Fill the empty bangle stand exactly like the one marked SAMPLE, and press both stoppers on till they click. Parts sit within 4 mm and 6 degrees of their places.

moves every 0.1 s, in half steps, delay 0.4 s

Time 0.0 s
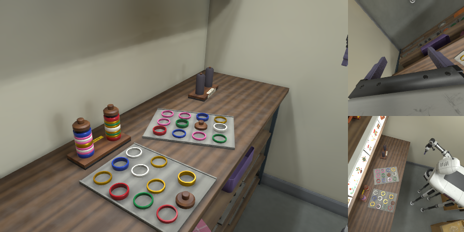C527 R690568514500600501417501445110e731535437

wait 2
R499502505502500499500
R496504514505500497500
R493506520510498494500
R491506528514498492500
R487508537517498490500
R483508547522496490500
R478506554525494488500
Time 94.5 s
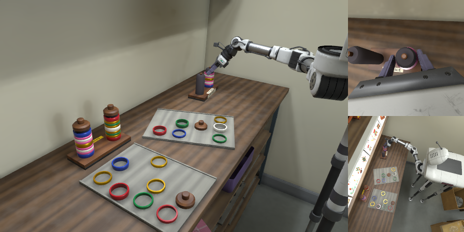C527 R555615617438577516524500597057e647573536

R500496500
R500474500
R499446498
R492424484
R480418465
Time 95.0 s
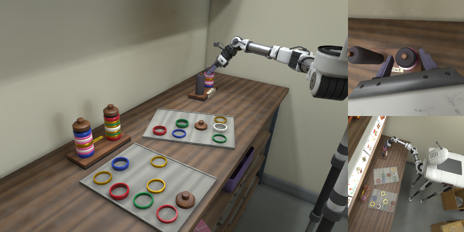C527 R555615617438577516524500597068e647573536

R466442438
R455472415500498500500
R448492402
R447498400
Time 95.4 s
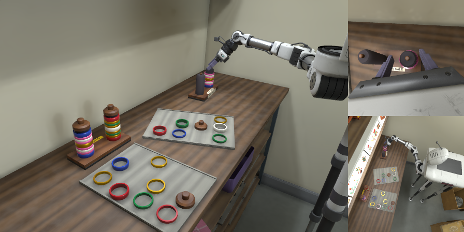C527 R554605616438577516524500597068e648568536

R447498400
R447500400
R445502401
R445502401498498501500
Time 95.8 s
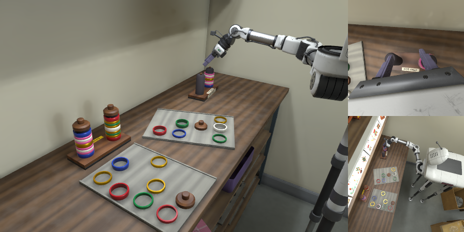C527 R544597596438577516524499597068e654560534

R447504400
R447508400
R447510400
R448514402
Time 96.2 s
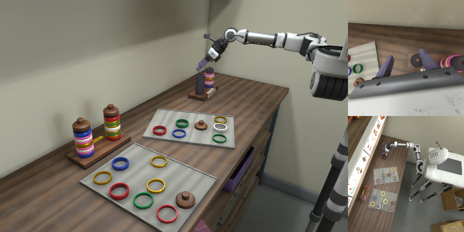C527 R532597575438577516524499597068e653554534

R448518402500498500500
R448518402
R448520402
R448522402
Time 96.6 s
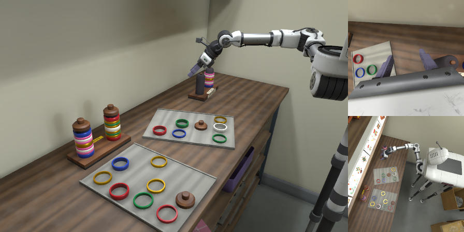C527 R521599553437577515523500597068e647549534

R448522404
R448522404
R446522403500498500500
R448522402e413506490
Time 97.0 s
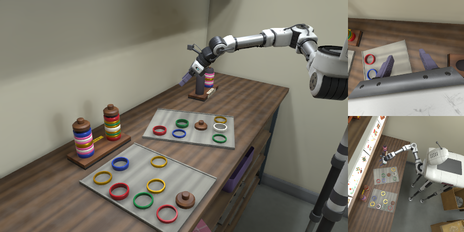C527 R510603532437576514522500597068e634547535

R448522402e409508486
R448520402e407512482
R448522402e408516477
R448522404e408520471
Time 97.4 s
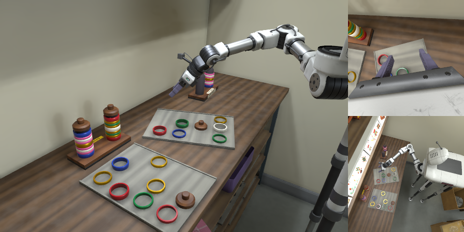C527 R498608511437577514522500598068e616548535

R448522404e407516463
R448522402500498500500
R448522402
R448522404
